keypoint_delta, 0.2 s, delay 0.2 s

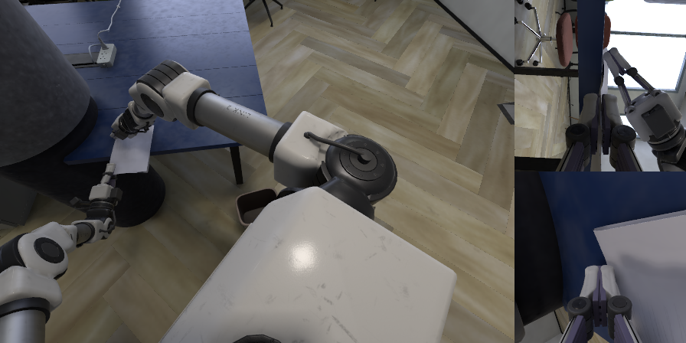R -542 647 514, -77 61 16, 60 79 -13, 0. L -519 663 375, -12 2 99, -1 -100 2, 2. Camera 1414, 0 88 48, 100 0 0

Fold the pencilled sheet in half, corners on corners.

R495501530499500500499500500 L500500500500496499500505499
